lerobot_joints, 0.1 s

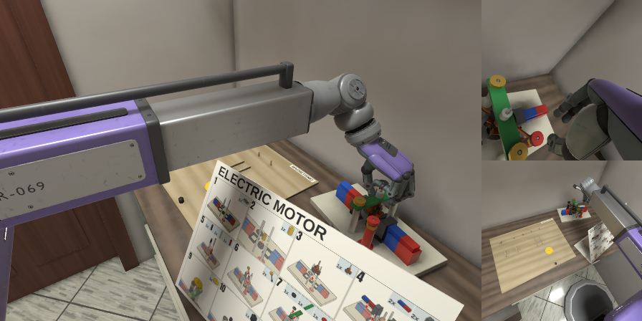R joints 4 89 223 -35 -72 66, 813 -145 183, -1 -3 -100, 44 -90 2, 26, tips 15 27 122, 24 68 123, 6 68 123, -8 32 78, -18 32 70. Torso joints 696. Base. Camera 339 -384 584, 41 72 -57, 86 -51 -3
{"j1.pos": 3.7, "j2.pos": 88.8, "j3.pos": 222.9, "j4.pos": -35.2, "j5.pos": -72.0, "j6.pos": 66.0, "grip.pos": 28, "thumb_x.pos": 15.1, "thumb_y.pos": 27.4, "thumb_z.pos": 121.6, "index_x.pos": 23.8, "index_y.pos": 68.0, "index_z.pos": 123.2, "middle_x.pos": 5.9, "middle_y.pos": 68.4, "middle_z.pos": 122.8, "ring_x.pos": -8.5, "ring_y.pos": 31.6, "ring_z.pos": 78.2, "little_x.pos": -18.0, "little_y.pos": 32.3, "little_z.pos": 69.9, "t1.pos": 695.8, "forward.pos": 0.0, "left.pos": 0.0, "turn_left.pos": 0.0}

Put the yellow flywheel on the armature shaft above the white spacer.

{"j1.pos": 3.6, "j2.pos": 88.7, "j3.pos": 225.4, "j4.pos": -35.2, "j5.pos": -72.0, "j6.pos": 66.1, "grip.pos": 28, "thumb_x.pos": 15.3, "thumb_y.pos": 27.6, "thumb_z.pos": 121.7, "index_x.pos": 23.8, "index_y.pos": 68.2, "index_z.pos": 123.0, "middle_x.pos": 5.8, "middle_y.pos": 68.8, "middle_z.pos": 122.5, "ring_x.pos": -8.4, "ring_y.pos": 31.1, "ring_z.pos": 77.6, "little_x.pos": -17.8, "little_y.pos": 32.5, "little_z.pos": 70.3, "t1.pos": 695.8, "forward.pos": -33.2, "left.pos": -22.9, "turn_left.pos": 0.0}
